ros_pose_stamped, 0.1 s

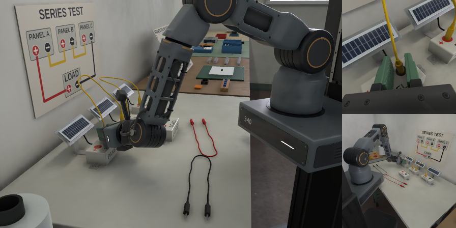R 580 -164 65, 42 -87 -28, -90 -44 1, 23. Base. Camera 677 650 427, -32 -88 -36, -94 35 -1
pose: {position: {x: 0.5797, y: -0.1640, z: 0.0649}, orientation: {x: 0.679, y: -0.423, z: 0.507, w: 0.322}}
gripper: {position: 0.0226}
base: {forward: 0.0000, left: 0.0000, turn_left: 0.000}

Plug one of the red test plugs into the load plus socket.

pose: {position: {x: 0.5770, y: -0.1582, z: 0.0649}, orientation: {x: 0.681, y: -0.422, z: 0.506, w: 0.320}}
